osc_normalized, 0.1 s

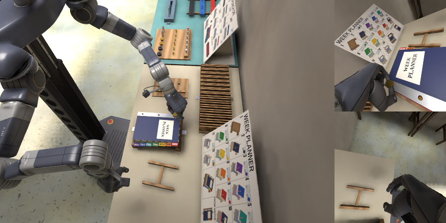R 444 -365 187, 20 54 -82, -28 -77 -57, 29, tips 14 25 124, 23 68 126, 7 69 125, -10 40 66, -22 39 59. L 544 -7 88, 0 1 -100, -84 54 0, 8, tips 18 -31 106, 18 -64 108, 6 -45 63, -10 -42 56, -22 -42 51. Base. Camera 694 -528 956, -19 52 -84, 96 28 -5

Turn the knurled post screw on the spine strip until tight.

[0.000, 0.000, 0.000, 0.000, 0.000, 0.000, 0.40, 0.000, 0.000, 0.000, 0.000, 0.000, 0.000, 0.000, 0.000, 0.000, 0.000, 0.000, 0.000, 0.000, 0.000, 0.000, 0.000, 0.000, 0.000, 0.001, 0.000, -0.268, 1.00, 0.000, 0.000, 0.000, 0.000, 0.000, 0.000, 0.000, 0.000, 0.000, 0.000, 0.000, 0.000, 0.000, 0.000, 0.000, 0.000, 0.000, 0.000]
